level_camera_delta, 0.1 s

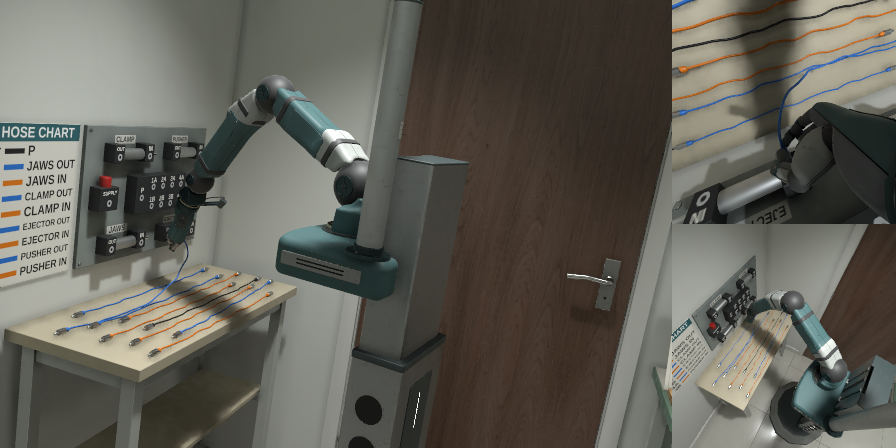R -407 461 1948, -31 49 81, -19 80 -56, 1, tips 17 35 106, 18 56 109, 7 45 62. Base. Camera 602, 3 18 98, 99 -15 0

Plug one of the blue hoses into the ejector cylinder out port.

R500499498500500500505t500496500i499504499m500500500
